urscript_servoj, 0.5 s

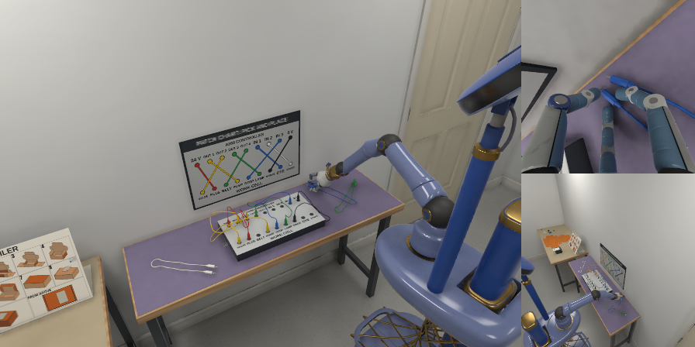R joints 20 67 16 78 113 7 37, 766 -57 20, 68 15 -72, -70 -17 -70, 26, tips 0 -21 147, 18 10 146, -18 10 147. Torso joints 594. Base. Camera -338 996 1157, 69 -45 -57, -58 -82 -6
servoj([0.3546, 1.1753, 0.2826, 1.3531, 1.9697, 0.1288, 0.6431])
rq_move(208)
set_thumb([0.000, -0.021, 0.147])
set_index([0.018, 0.010, 0.146])
set_middle([-0.018, 0.010, 0.147])
set_torso([0.594])
set_base([0.000, 0.000, 0.0000])

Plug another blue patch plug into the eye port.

servoj([0.3602, 1.1906, 0.2924, 1.3377, 1.9557, 0.1220, 0.6456])
rq_move(230)
set_thumb([0.000, -0.013, 0.147])
set_index([0.012, 0.007, 0.147])
set_middle([-0.012, 0.007, 0.147])
